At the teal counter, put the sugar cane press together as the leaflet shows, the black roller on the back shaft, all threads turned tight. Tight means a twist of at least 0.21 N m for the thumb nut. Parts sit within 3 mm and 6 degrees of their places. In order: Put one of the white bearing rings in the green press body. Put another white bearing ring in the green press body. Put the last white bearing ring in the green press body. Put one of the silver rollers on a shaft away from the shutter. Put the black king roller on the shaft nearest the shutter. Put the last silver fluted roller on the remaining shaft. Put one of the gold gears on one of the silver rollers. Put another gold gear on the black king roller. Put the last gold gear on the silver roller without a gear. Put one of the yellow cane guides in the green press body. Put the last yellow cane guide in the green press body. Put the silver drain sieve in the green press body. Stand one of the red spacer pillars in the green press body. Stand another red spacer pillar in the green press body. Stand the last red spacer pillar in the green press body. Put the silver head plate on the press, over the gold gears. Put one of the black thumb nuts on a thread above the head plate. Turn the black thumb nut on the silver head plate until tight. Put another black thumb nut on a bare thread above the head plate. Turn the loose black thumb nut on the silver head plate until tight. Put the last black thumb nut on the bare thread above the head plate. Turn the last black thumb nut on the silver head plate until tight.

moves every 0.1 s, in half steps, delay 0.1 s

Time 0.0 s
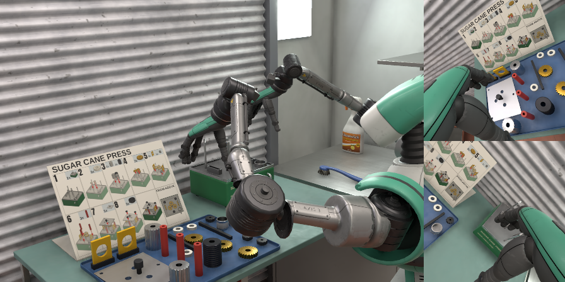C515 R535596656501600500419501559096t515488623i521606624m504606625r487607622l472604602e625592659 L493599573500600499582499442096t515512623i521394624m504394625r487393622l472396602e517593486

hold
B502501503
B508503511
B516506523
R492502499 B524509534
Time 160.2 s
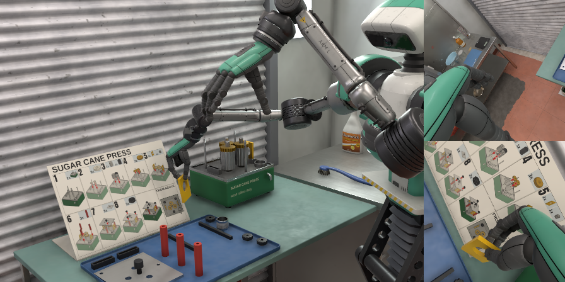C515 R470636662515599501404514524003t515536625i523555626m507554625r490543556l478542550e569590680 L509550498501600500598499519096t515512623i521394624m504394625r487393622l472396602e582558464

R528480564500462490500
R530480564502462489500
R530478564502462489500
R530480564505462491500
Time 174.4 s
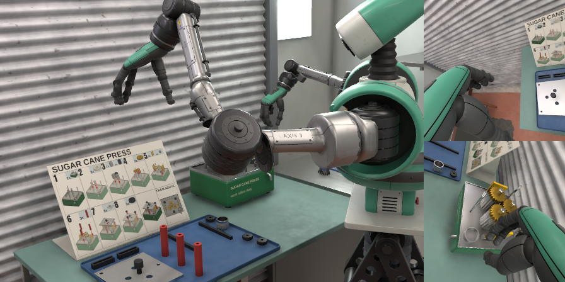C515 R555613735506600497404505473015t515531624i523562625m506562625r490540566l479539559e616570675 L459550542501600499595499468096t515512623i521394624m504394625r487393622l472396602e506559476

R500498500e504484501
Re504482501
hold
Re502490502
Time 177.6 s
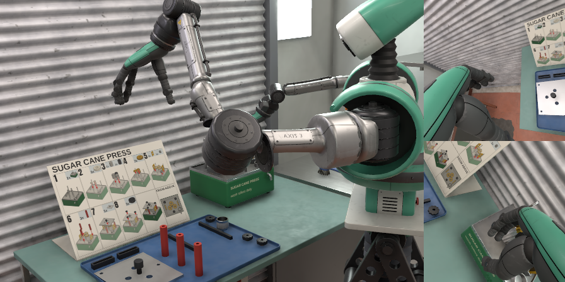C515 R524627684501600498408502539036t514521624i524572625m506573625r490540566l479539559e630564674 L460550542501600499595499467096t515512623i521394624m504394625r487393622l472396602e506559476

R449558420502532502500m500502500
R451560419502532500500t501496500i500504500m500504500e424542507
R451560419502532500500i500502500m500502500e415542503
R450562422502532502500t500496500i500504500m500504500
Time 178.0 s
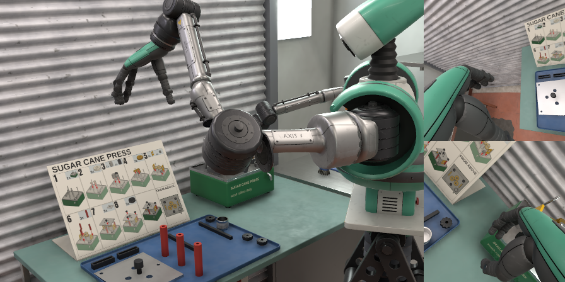C515 R514639668501600499419502558044t515518624i524576625m506576625r490540566l479539559e615572675 L460550542501600499595499468096t515512623i521394624m504394625r487393622l472396602e506559476

R451564421502530502500t500498500i500502500m500502500
R454568423502530502500t500496500i500504500m500504500
R457570428502530500500
R468576447500522500500
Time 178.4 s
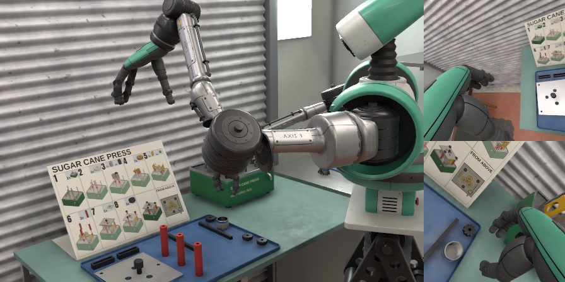C515 R504653652500600500433500574051t515514624i524580625m507580626r490540566l479539559e596584671 L460550542501600499595499468096t515512623i521394624m504394625r487393622l472396602e506559476

R482574469
R494548489500504502500
R499518496
hold
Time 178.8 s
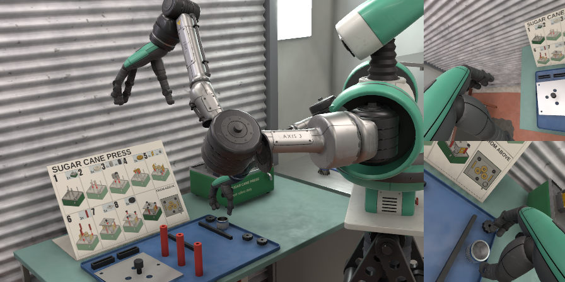C515 R502663648500600500437500578053t515513624i524581625m507581626r490540566l479539559e591590667 L459550542501600499595499467096t515512623i521394624m504394625r487393622l472396602e506559476

hold
hold
R498512498
R497526496502498498500
R499536494
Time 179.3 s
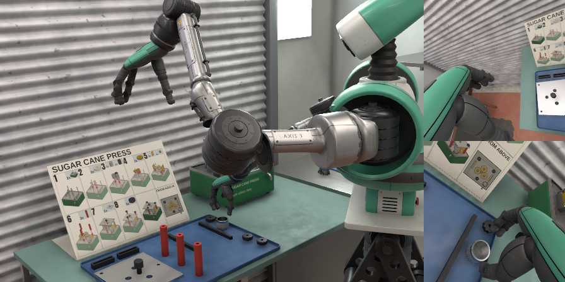C515 R502665648500600500437500577053t515513624i524581625m507581626r490540566l479539559e590591666 L460550542501600499595499467096t515512623i521394624m504394625r487393622l472396602e506559476

R499534496t500504500i500497500m500497500
R502532498t500506500i500495500m500495500e491506494
R500526500i500495500m500495500
R498514500t500505500i500495500m500495500
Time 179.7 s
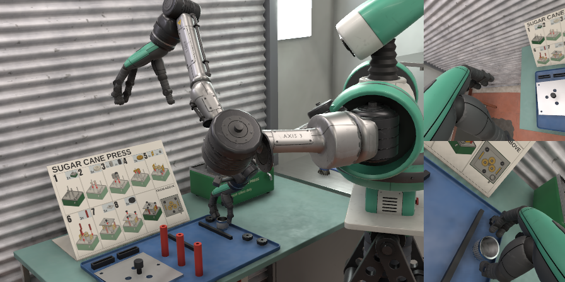C515 R502671647501600500436500577045t515517624i524577625m506577626r490540566l479539559e588593665 L460550542501600499595499467096t515512623i521394624m504394625r487393622l472396602e506559476

Ri500495500m500495500
Rt500503500i500495500m500495500
Rt500498500i500495500m500495500
Ri500495500m500494500
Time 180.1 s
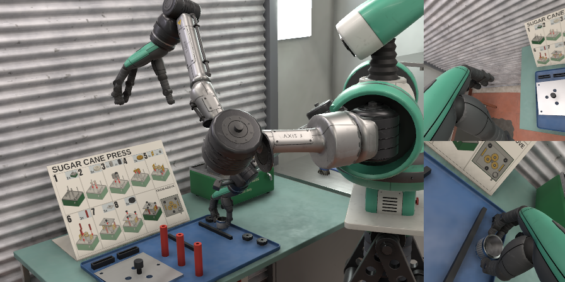C515 R501673647501600501436500577037t515520624i524572626m506572626r490540566l479539559e588593665 L460550542501600499595499467096t515512623i521394624m504394625r487393622l472396602e506559476

Rt500503500i500499500m500499500
Rt501511499i500498500m500498499r500500499l500500499
Rt501517497i499497499m500497498r500500497l500500497
Rt501516497i499495498m500494497l501500497
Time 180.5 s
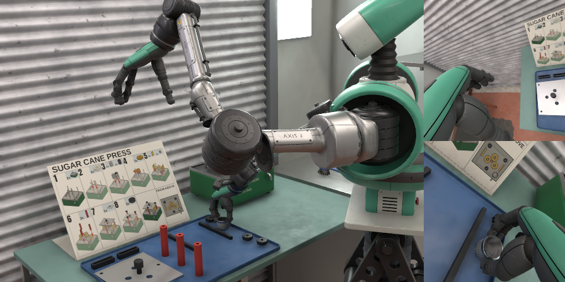C515 R501673647501600500436500577036t515519624i524570626m507570626r490540565l479539559e588593665 L460550542501600499595499468096t515512623i521394624m504394625r487393622l472396602e506559476

Rt501515497i499492498m499491497r500500497
Ri499491498r500500497l501501497
R502488500
R504468501m500492498r500500497
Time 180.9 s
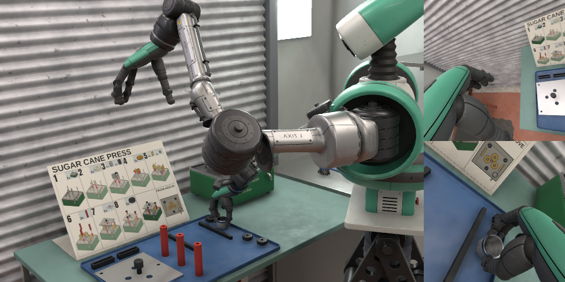C515 R501673647501600500436500577033t515522624i524570625m506570625r491540561l479539555e588593665 L460550542501600499595499468096t515512623i521394624m504394625r487393622l472396602e506559476

R515448516500506500500t501515497r500500497l500500498
R537440538500516500500
R557438559500524500500
R567440569500526500500r499501498l500501499
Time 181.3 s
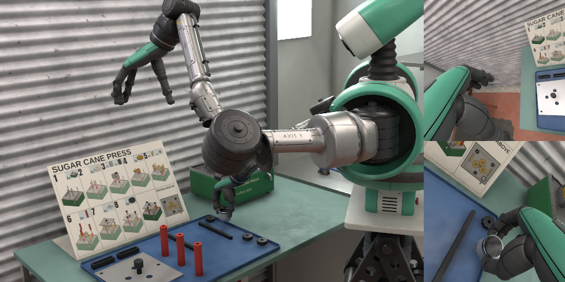C515 R506663652500600501442500581033t515521624i524569625m506570625r491540558l479540553e596588669 L459550542501600500595499467096t515512623i521394624m504394625r487393622l472396602e506559476

R569444571500528500500
R570446573500528500500
R569448577500530498500
R565450582500530498500r500502499l500501499
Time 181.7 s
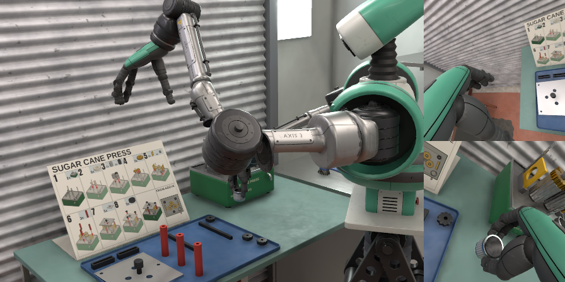C515 R520651667500600501458499591033t515521624i524569625m506570625r490541557l479541552e609579674 L460550542501600499595499467096t515512623i521394624m504394625r487393622l472396602e506559476

R560454587500530498500
R553458592500532500500
R546462597500532500500
R539468603500532500500
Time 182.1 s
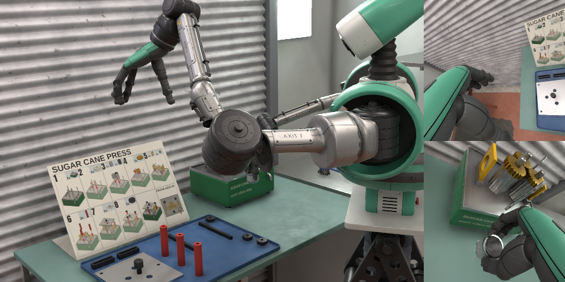C515 R532642685500600500479500598033t515521624i524569625m506570625r490543556l478542551e620572675 L460550542501600500595499467096t515512623i521394624m504394625r487393622l472396602e506559476

R529474607500532498500
R522480610500532498500
R518482611502532500500
R516486613502532500500e478502502
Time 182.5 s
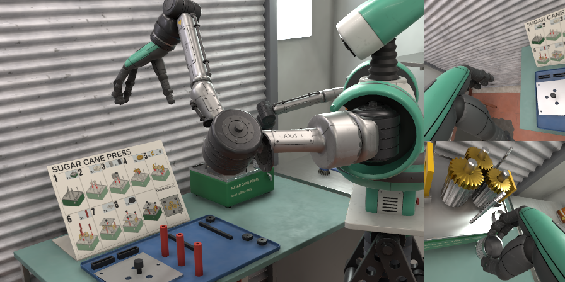C515 R537637706500600500501500600033t515521624i524569625m506570625r490543556l478542551e620571675 L460550542501600499595499468096t515512623i521394624m504394625r487393622l472396602e506559476

R514494603502530500500e468502504
R511506585502524500500e466506502
R506512556502516500500e474510501
R503506526e488506500
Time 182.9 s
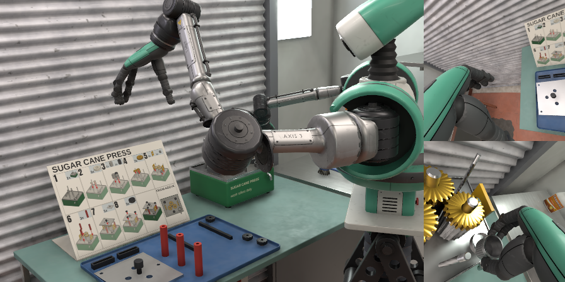C515 R540637726501600500521500598033t515521624i524569625m506570625r490543556l478542551e614572675 L460550542501600499595499468096t515512623i521394624m504394625r487393622l472396602e506559476

Re500506498
hold
hold
hold
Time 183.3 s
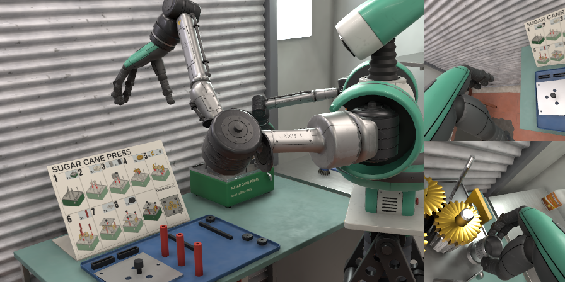C515 R540637728501600500522499598033t515521624i524569625m506570625r490543556l478542551e614572675 L459550542501600499595499467096t515512623i521394624m504394625r487393622l472396602e506558476

R500502500
hold
R500506502
R502516502498502500500t500515497
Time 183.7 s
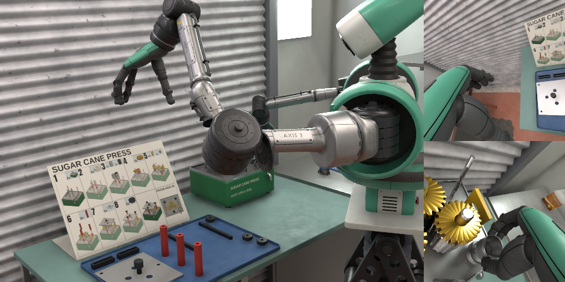C515 R540638728501600501522499598033t515521624i524569625m506570625r490543556l478542551e614573675 L459550542501600499595499468096t515512623i521394624m504394625r487393622l472396602e506558476

R502522502
R502520500
R500516500
R500512500
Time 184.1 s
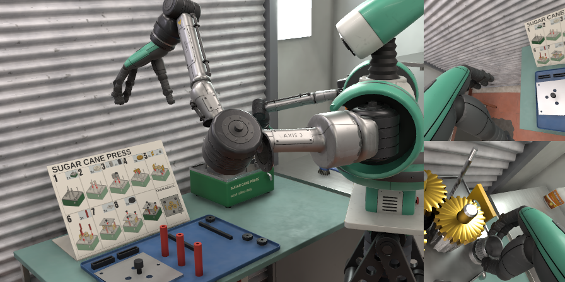C515 R541642728501600500523500597033t514521624i524569625m506570625r490543556l478542551e613574675 L460550542501600499595499468096t515512623i521394624m504394625r487393622l472396602e506558476

R500512500
R502512500
R502514500
R500514500
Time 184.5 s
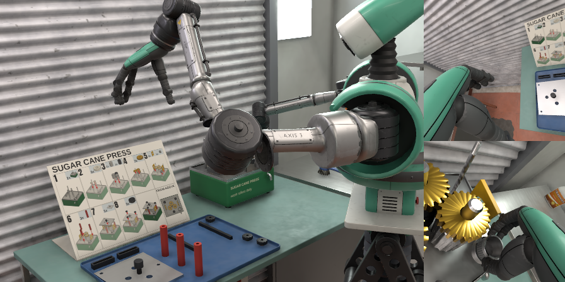C515 R541645728501600500523500597033t514521624i524569625m506570625r490543556l478542551e612575675 L460550542501600499595499467096t515512623i521394624m504394625r487393622l472396602e506558476

R500510500
R500506500498500500500
hold
hold
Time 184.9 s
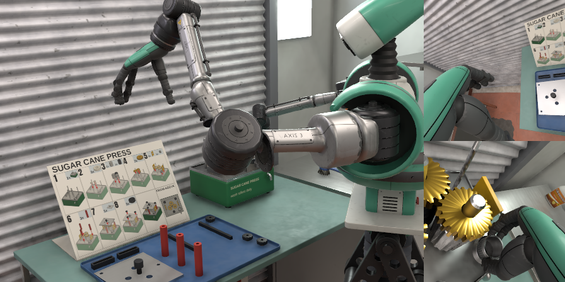C515 R541646728500600500523500597033t514521624i523569625m506569625r490543556l478542551e612575675 L460550542501600500595499467096t515512623i521394624m504394625r487393622l472396602e506558476

R500504498t501512498i499495499m500495499
Rt500504500i500498500m500498500
R500502498t500499500i500501500m500501500
R500498498t500499500i500501500
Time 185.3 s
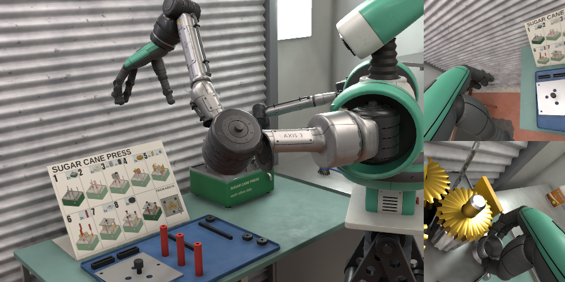C515 R541646728501600499523500597035t514520625i524569625m506569625r490543556l478542551e612575675 L460550542501600499595499467096t515512623i521394624m504394625r487393622l472396602e506558476

R500478500t500499500i500502500m500502500
R500452500t500498500i500503500m500503500
R500418500500500500500t500495500i500507500m500506500r500499501l500499501
R500398498t501497500m500506500r500497503
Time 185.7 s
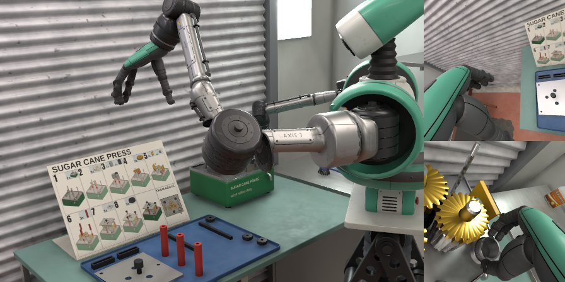C515 R541640728501600499523501597039t514518625i524572625m506572625r490543556l478542551e614573675 L459550542501600499595499468096t515512623i521394624m504394625r487393622l472396602e506558476

R487388486500498500500r500498506l500498505
R475396474500494498500t501501500
R462426460500482498500
R455456451500470500500r500500502l501499503
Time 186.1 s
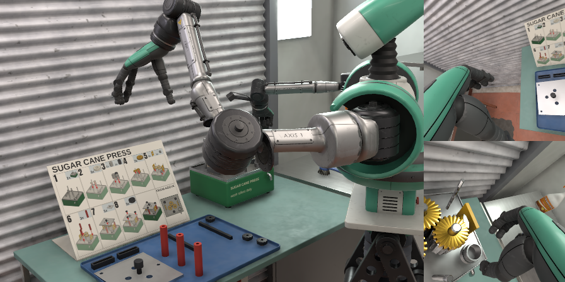C515 R537619725501600499520501598047t515516625i524577625m506578625r490540562l478540555e614569675 L460550542501600499595499468096t515512623i521394624m504394625r487393622l472396602e506558476

R445484443500462500500r500500502l501499503e492494501
R438496436500460500500t500501500r500500504l501500503e486498500
R432504429500458500500i500499500m500499500r500500502e478504500
R432508425498458500500m500501500r500500502e480504500
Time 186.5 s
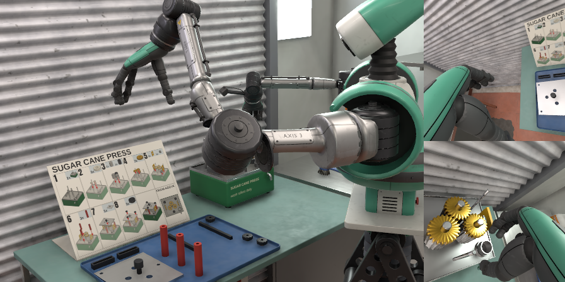C515 R526615713501600500494500600046t515517625i524577625m506578625r490540565l479539559e611569675 L460550542501600499595499467096t515512623i521394624m504394625r487393622l472396602e506559476

R429510423498458502500m500499500l500500501e473508499
R430510425500460502500m500501500
R432508425500460502500t500501500i500499500m500498500
R433510422500460500500
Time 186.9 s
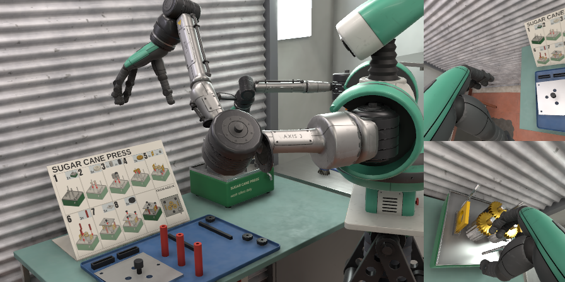C515 R512617697501600500466500594045t515517625i524577625m506577625r490540566l479539560e605571675 L460550542501600499595499467096t515512623i521394624m504394625r487393622l472396602e506559476

R435514422500460500500t500505499i500498500l500500499
R437516420500460500500t500501500i500499500l501500500
R439518419498460502500
R441518417498458502500t500499500e464512490
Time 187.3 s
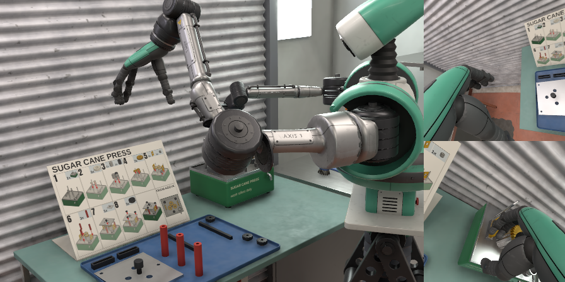C515 R499620681501600500441500581041t515519624i524575625m506576625r490540566l479539559e597574673 L460550542501600499595499467096t515512623i521394624m504394625r487393622l472396602e506559476

R443520419500458502500m500499500e461510489
R445520416500460500500i500499500e459508487
R448524416500460500500
R450526413498460500500m500501500
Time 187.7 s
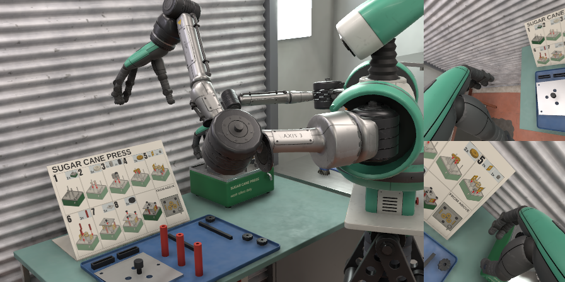C515 R487625664501600500420501561041t515519624i524575625m506575625r490540566l479539560e588576670 L460550542501600499595499468096t515512623i521394624m504394625r487393622l472396602e506559476

R452528411498460502500t500505500i500498500m500499500r500500499l500500499
R451530409498460502500t500501500i500499500r499500500l499500500
R454532411500460502500t500504500i500498500m500498500r500500499
R457532408500460502500t500499500i501500500r500500501
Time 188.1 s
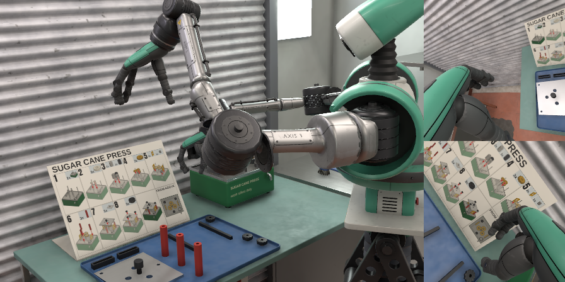C515 R477631646501600500407501536037t515521624i524573625m506574625r490540566l479539559e579581665 L460550542501600499595499468096t515512623i521394624m504394625r487393622l472396602e506559476

R459534408500460500500i500501500l501500500e454512470
R459536408498460500500i500501500l501500500
R457534408498460502500
R457534406500460502500m500501500
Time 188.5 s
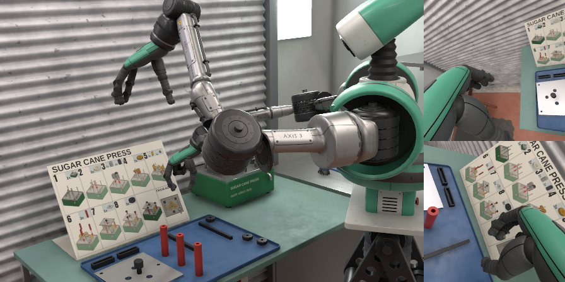C515 R469638628501600500400501508038t515521624i524574625m506573625r490540566l479539560e570584658 L460550542501600499595499468096t515512623i521394624m504394625r487393622l472396602e506559476

R457534406500460502500t500505500i500497500m500499500r500500499l500500499
R460536410500460500500t500501500i500499500l500501500
R466542423498466500500t500504500i500498500l500500499
R475542441498474502500t500498500i500501500l500500501
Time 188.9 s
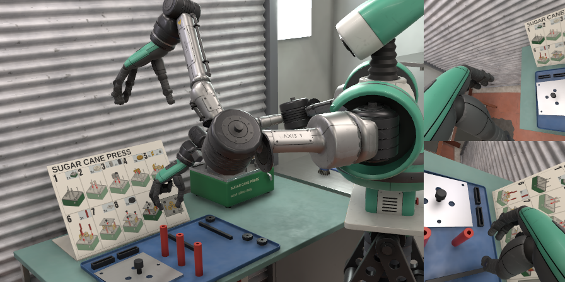C515 R460645609501600500402501480034t515523624i524572625m506573625r490540566l479539559e559588647 L460550542501600499595499468096t515512623i521394624m504394625r487393622l472396602e506559476

R486528468
R496512491500496502500r500500501
hold
hold
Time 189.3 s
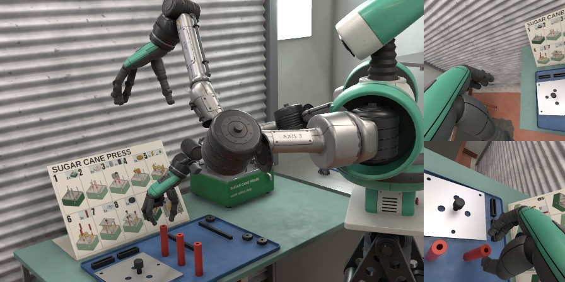C515 R457650603500600500404500471036t515522624i524573625m506572625r490540566l479539560e558590643 L459550542501600499595499467096t515512623i521394624m504394625r487393622l472396602e506559476

R500498500
hold
hold
R498498498
